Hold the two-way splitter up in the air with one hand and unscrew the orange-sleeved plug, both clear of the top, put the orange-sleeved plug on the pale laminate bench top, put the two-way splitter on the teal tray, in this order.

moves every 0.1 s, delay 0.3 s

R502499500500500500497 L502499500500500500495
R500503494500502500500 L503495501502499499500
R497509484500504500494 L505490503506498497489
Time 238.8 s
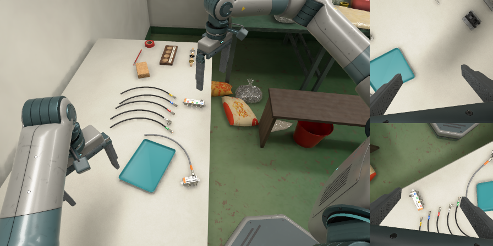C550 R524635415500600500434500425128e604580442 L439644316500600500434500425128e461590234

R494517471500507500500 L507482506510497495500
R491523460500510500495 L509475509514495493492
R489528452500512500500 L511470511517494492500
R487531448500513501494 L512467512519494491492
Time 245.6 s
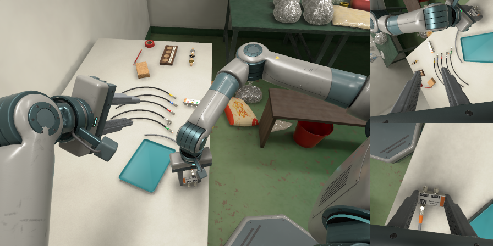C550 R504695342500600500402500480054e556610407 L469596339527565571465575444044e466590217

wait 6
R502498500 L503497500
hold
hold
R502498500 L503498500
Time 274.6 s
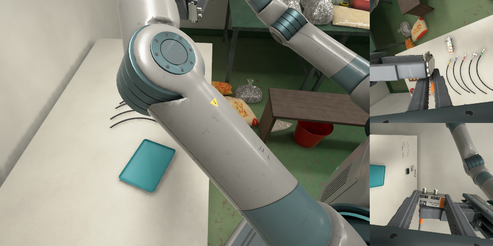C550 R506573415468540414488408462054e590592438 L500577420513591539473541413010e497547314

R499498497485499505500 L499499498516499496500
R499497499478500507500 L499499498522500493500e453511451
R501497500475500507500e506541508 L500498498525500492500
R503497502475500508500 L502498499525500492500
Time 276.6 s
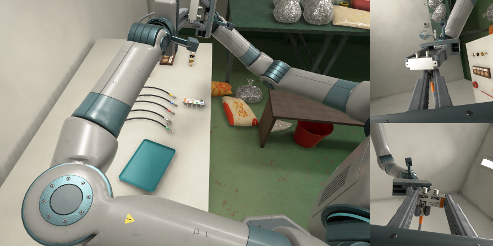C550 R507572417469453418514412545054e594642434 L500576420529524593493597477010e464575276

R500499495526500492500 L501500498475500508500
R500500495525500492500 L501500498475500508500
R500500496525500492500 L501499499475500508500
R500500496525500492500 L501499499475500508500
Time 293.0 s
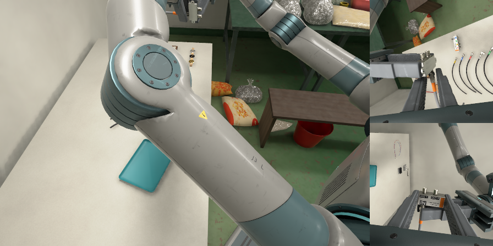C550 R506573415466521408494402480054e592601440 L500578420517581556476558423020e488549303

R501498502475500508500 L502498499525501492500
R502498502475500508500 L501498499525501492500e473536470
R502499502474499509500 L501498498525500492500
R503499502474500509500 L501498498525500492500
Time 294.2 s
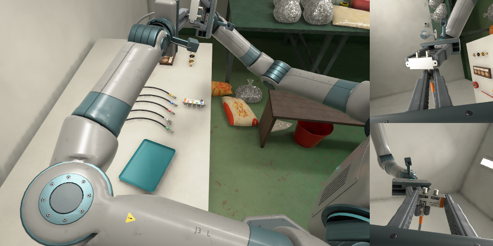C550 R507573418469450419515413547054e594643434 L500577420529522593494598479010e464575275

R500499495526500492500 L501500498475500508500
R500499495526500492500 L501500499475500508500e526465534
R500499495525500492500 L502500499475500508500
R500499495525500492500 L501500498475500508500
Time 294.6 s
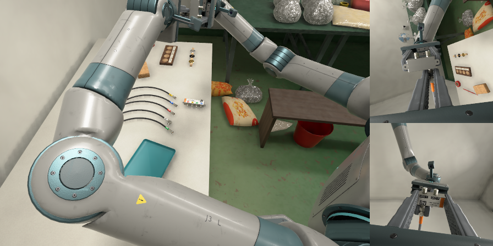C550 R507572417467476409507403523054e594627439 L500577420526547584486588455010e469565281

R500500495525500492500 L501500498475500509500
R500500495525500492500 L500500499475500509500
R500500495525500492500 L500500499475500509500
R500501495524500492500 L500500499475500508500
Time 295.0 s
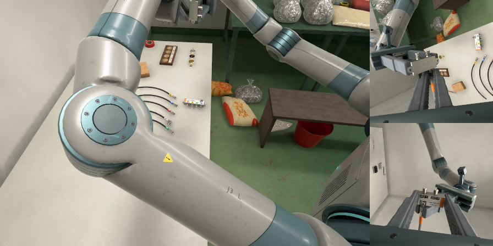C550 R507572416466506406498400494054e593610440 L500577420521571567479570432010e479554293

R500501495524500493500 L500500499476500508500
R501501495520499494500 L500500498480500507500
R501500496513499496500 L500499498487500505500
hold
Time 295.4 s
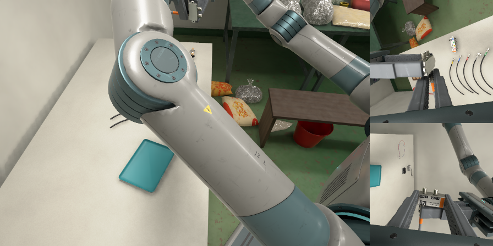C550 R506573415467536413489407466054e591595439 L500577420515589543473545415010e494548311

hold
hold
hold
R502498498492500502500 L501499498508500498510e482500481
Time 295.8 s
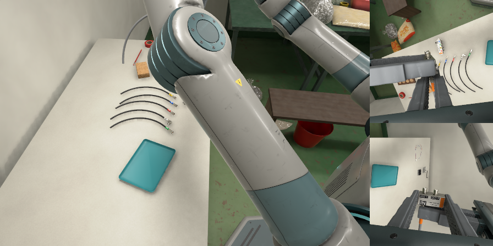C550 R506573415469547417486412455054e590589437 L500577420511594532472534410010e502547319

R502498499484500505500 L502499499516500496500
R501498500478500507500 L502499497523500494500
R500498500476499508500 L501499497525500492500
R501497501475499508500 L501498498525500491500
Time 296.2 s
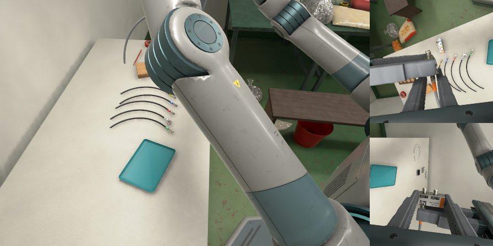C550 R507573415468540414488409461054e591592438 L500577420512591539473540413020e498546314

R502497502475500508500e506546503 L502497498525500491500
R503498502474500508500 L503497499525500491500
R503498502475500508500 L503497499526500492500
R503499502475500508500 L502498498526501492500
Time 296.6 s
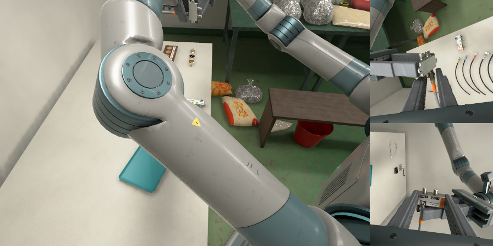C550 R506572415466512407497401488054e593607440 L500578420519576562477565427020e482551297

R501499502475500508500 L501498498526501492500e472537468
R501499502475500508500 L500498498525501491500
R502499502475499508500 L501498499525500491500
R503499503475500508500 L501497499525500492500
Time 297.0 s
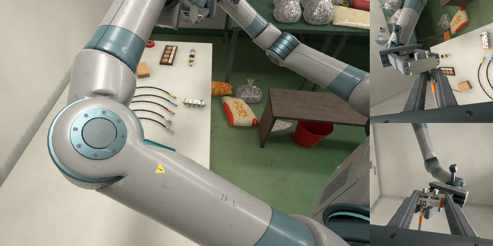C550 R507572417466483408506402516054e595624440 L500577420525553581484585450020e471562284

R503500502476500507500 L502497498524500492500
R502500501482500505500 L502498498517501495500
R502499500491500503500 L502499499508501497479
R501498498504500499500 L502499499496500501500
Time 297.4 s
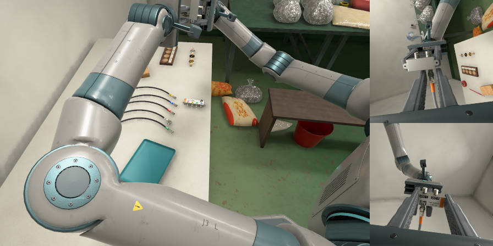C550 R507572417469455416514411543054e594641435 L500577421528526592492597475020e465573276

R501498497515500496500 L502499499486500504500
R501497496522499494500e501450517 L503499499479500507500
R501498495525500493500e500444518 L503500498476500508500
R501499495526500492500 L502500499475500508500
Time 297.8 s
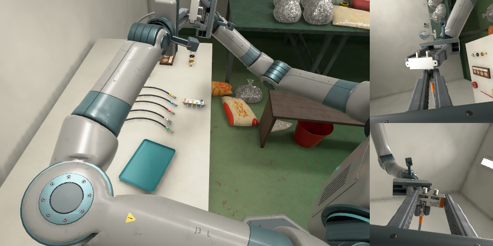C550 R507573418469453418514412545054e594642434 L500577420529524593493597477010e464574275

R500499495526500492500 L502500498474500508500e525464533
R500499496526500492500 L501500499474500508500
R500499495525500492500 L501499498475500508500
R500500495525500492500 L501500498475500508500
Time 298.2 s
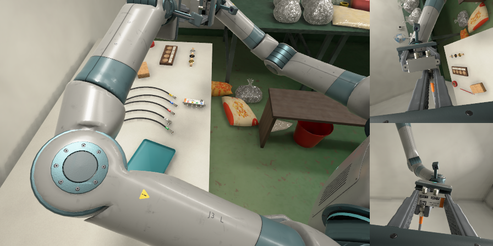C550 R507572416466480408506402519054e595625440 L500577420526551582485586451010e470563283

R500500495525500492500 L500500498475500509500
R500500495525500492500 L500500499475500509500
R500500495525500492500 L500499499476500509500
R500501495524500492500 L499500499476500508500
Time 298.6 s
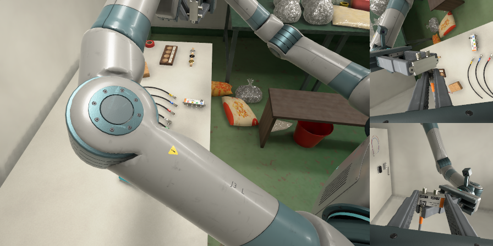C550 R507573416466511407497401490054e594607441 L500577420520575563478567429010e481553296

R500501495523500493500 L499500498477500508500
R500501495516499495500 L499500498484500506500
R501500496
hold
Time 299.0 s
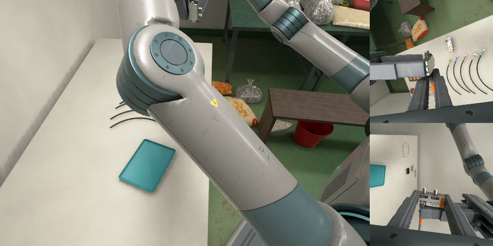C550 R506573415467540414488408462054e592592438 L500577420514591539473542413010e496547314

hold
hold
R501499498500500500500
R501499498
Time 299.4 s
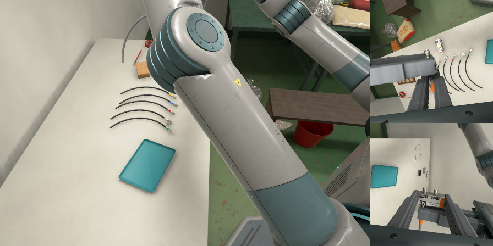C550 R506573415469547417486412455054e590588437 L499578420510594533472534410010e502547319

hold
L501499498
hold
hold
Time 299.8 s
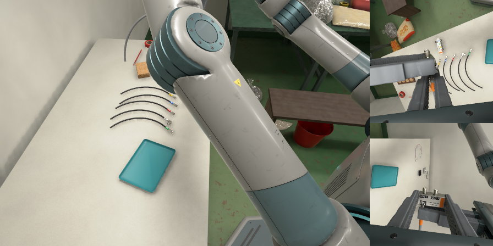C550 R507573415469547417486412455054e590588437 L500578420510594533472534410010e502547319

hold
hold
hold
hold
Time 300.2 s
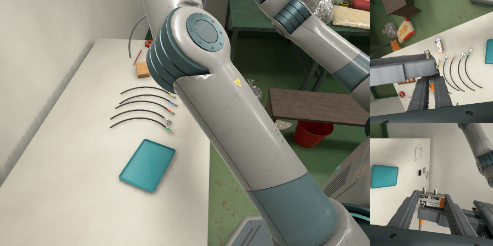C550 R506573415469547417486412455054e590588437 L500578420510594533472534410010e502547319

hold
hold
L499499499
L496499499
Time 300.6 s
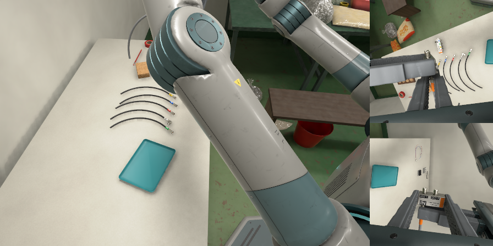C550 R506573415469547417486412455054e590588437 L500578420510594533472534410010e502547319

L493499500
R500499497500500500500 L490499500
R499501496 L486500499
R498504495501501499500 L482503495500501501500
R495513491503503497500 L478511484499502501500e488505492
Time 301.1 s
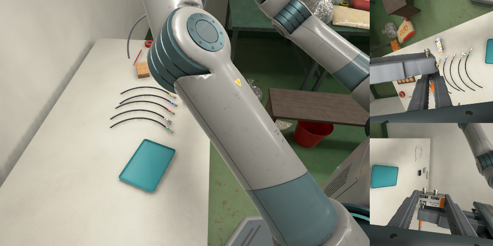C550 R506573414469547417486412455054e590588437 L498578420511594533472534410010e502547320

R492522487505505495500 L475520472498504502500
R488531481507507493500 L473529459498505502500
R484538477509509492500 L474534451498507502500
R482543475510510491500 L474538446497507502500
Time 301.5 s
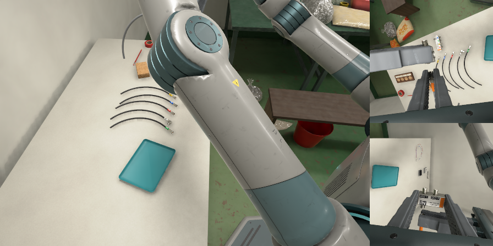C550 R505576413469549418484413454054e591590438 L492580419510594532470533411010e499548317

R483544476510510491500 L475540445497508501500e459517452
R484544476510510491500 L475540446497508502500
R484544477509510491500 L475540446497508502500
R484543476509510491500 L475540446497508502500
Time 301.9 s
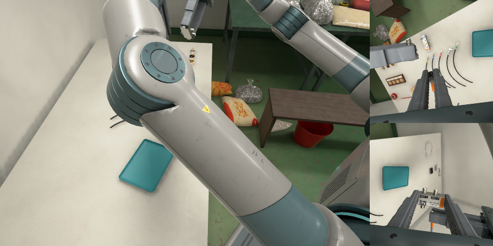C550 R500589406466560427471420448054e592596439 L483591403510595529463531412010e483552300

R483544476510510491500 L474541445496507502500e473524457
R483544477510510491500 L474540446496507502500e477522458
R484544477510510491500 L475540446496508502500e480522458
R485543477510510491500 L475540447497508502500e482523458
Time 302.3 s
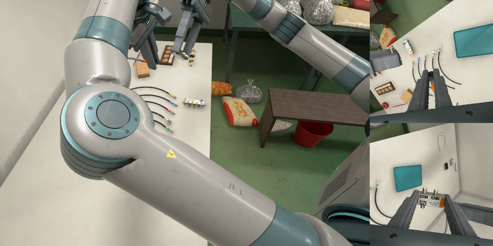C550 R494604399465571438457429444054e591599439 L475605386510596525454527415010e473559283

R485543477510510491500e482501489 L475540447497508502500e484524458
R485543477510510491500e481501487 L475540447497507502500
R485543477510510492500e477499485 L475540446497507502500
R485543478510509491500 L475540446496508502500
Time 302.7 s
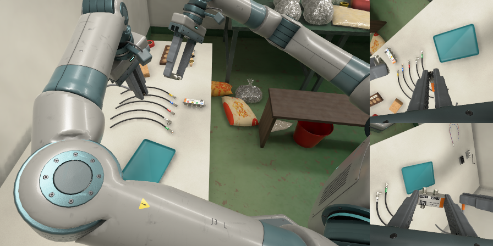C550 R488619391467581451443442442054e586600436 L466619368510597521447523419010e466566268

R485543478510510491500 L475540447496508503500
R486543478510510491500 L474540448496508503500
R486543478510510491500 L473541450496509503500
R486542478510510492500 L470542455496511503500
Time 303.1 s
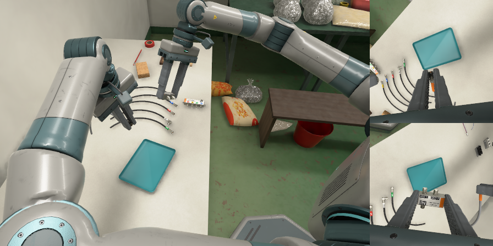C550 R483633384472589464431455443054e578600431 L457632351509598517439519423010e463574253

R486542478510510491500 L467544460495514505500e497521484
R487542478510510491500 L462546466494517506500
R487541478510510491500 L459547471493519507500
R487541478510510492500 L459550474493518506500
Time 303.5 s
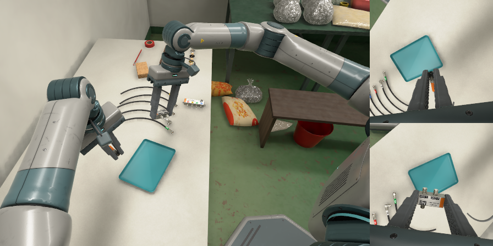C550 R477648376478595477421469447054e569601422 L447646335508599512430514430010e461582243

R486541478510510492500 L461553476494516506500
R487541478510510492500 L465556479496511504500e495526506
R487539479509509492500 L469557482497507503500e496526506
R489534481508508493500 L474557485e496527508
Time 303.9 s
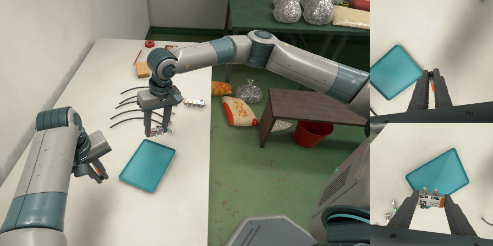C550 R473663369487599490412484454054e558604409 L433663325503600503417505445010e460589242

R492528485507507494500 L478555487e497527507
R496517490 L484546491e498524506
L490536494e498520507
L496524497e499514505
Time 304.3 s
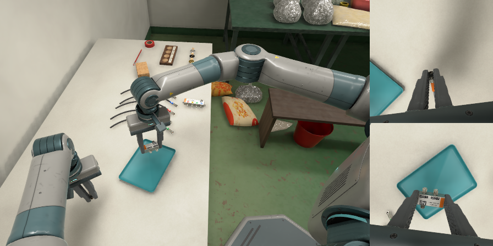C550 R468674363495600500408495462054e550607398 L424680319501600500412501452010e459596243

L499515499500500501519e499509506
hold
L501503500
hold
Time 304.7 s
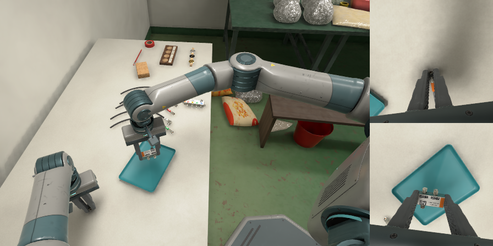C550 R467679360498600504406500465054e547608391 L419694317500600500412500452010e458603245

hold
hold
hold
hold
R501499502
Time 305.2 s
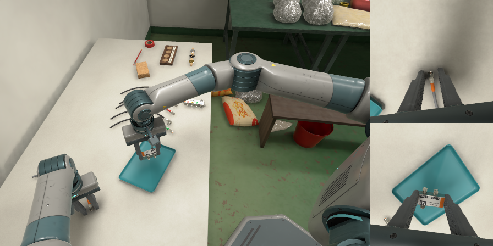C550 R467679360498600504406500465054e547609391 L419696317500600500412500452029e458603245

hold
R502499502
hold
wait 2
R501505500 L501490500
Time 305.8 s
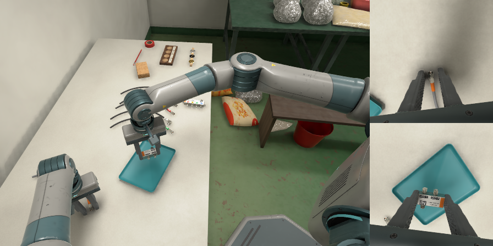C550 R467679361498600504406500465054e547609392 L419696317500600500412500452029e458603245

R501511500 L501480500
R501519500 L501465500
R502522500 L502457499
R502523500 L502452500e502480498
R502521500 L502451500e502481499
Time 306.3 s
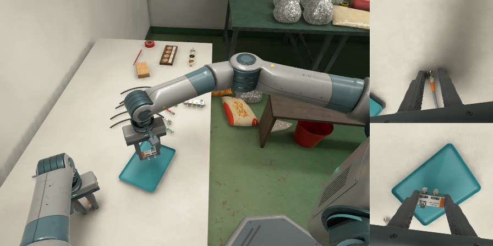C550 R467681361498600504406500465054e547610391 L419693317500600500412500452029e458601244

R501519500 L501451501e502479502
R502516500 L501452500e502481502
R502512500 L501457500e502483503
R502509500 L502463500e502487502
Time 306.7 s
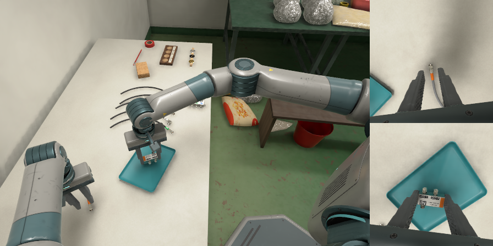C550 R467689361498600504406500465054e547615391 L419677317500600500412500452029e459594242

R502506500 L502476500500500500500e501492503
L502487500
hold
R501500500500500500500
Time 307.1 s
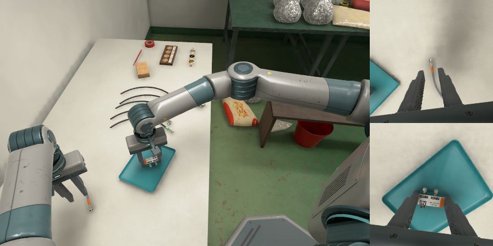C550 R467693361498600504406500465054e547617391 L419664317500600500412500452029e460589242

hold
hold
hold
hold
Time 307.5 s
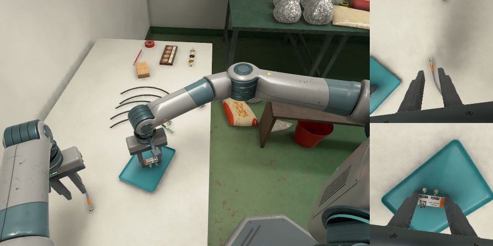C550 R467694361498600505406500465054e547617390 L419662317500600500412500452029e460589242

L501498500
hold
L501498501
hold
hold
L501499500
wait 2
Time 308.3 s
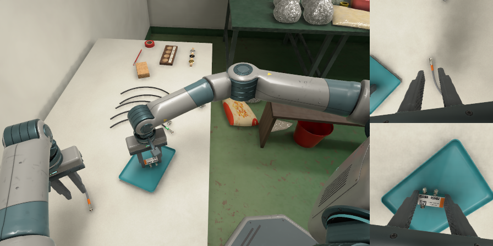C550 R467694361498600505406500465054e547617390 L419662317500600500412500452029e460588242

R502501500500500500516
R502498500
R502483500
R501462500
R501444500
R502437499
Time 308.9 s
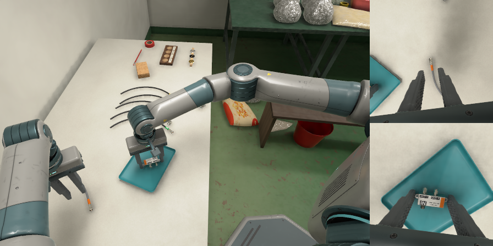C550 R467693361499600505406501465070e547617390 L419662317500600500412500452029e460589242

R502436499
R502442500
R502459500
R502478500
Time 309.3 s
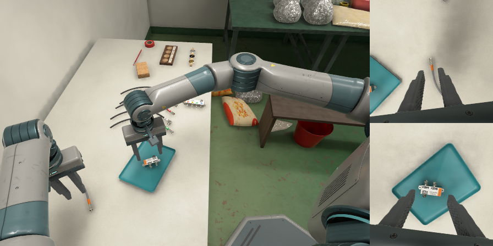C550 R467674361498600505406500465070e547606391 L419662317500600500412500452029e460588242

hold
hold
hold
hold
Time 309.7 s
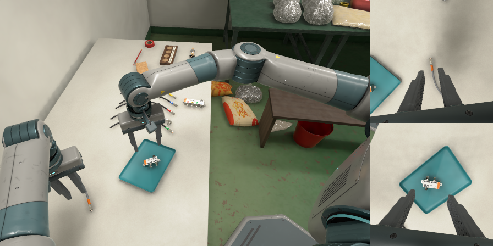C550 R467664361498600505406500465070e547600391 L419662317500600500412500452029e460589242

hold
hold
hold
R502499500
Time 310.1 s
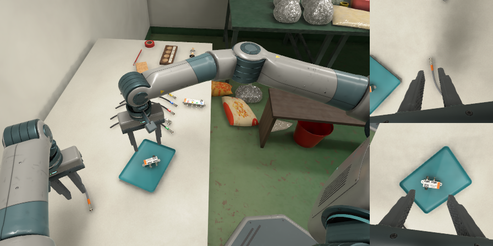C550 R467664361499600505406500465070e547600391 L419662317500600500412500452029e460588242

hold
hold
hold
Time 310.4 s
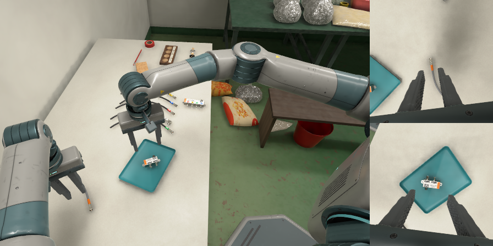C550 R467664361499600505406500465070e547600391 L419662317500600500412500452029e460588242

R502499500
done
